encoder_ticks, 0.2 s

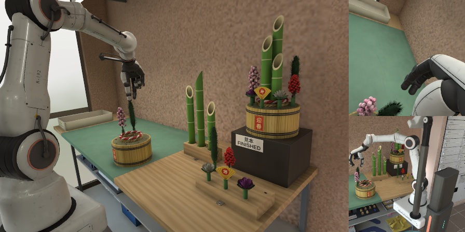R joints -19 12 90 5 52 -44, 638 282 318, -1 2 -100, 76 64 0, 61, tips 21 25 177, 34 107 178, 9 108 178, -14 57 93, -31 56 84. Torso joints 496. Base. Camera -79 -586 461, 76 61 -23, 61 -79 -7
1827,2185,3070,2110,2641,1551,61,21,25,177,34,107,178,9,108,178,-14,57,93,-31,56,84,496,0,0,2048

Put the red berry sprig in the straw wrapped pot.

1835,2178,3045,2094,2682,1544,61,21,24,177,34,108,178,9,108,178,-14,56,93,-30,56,84,496,0,0,2048
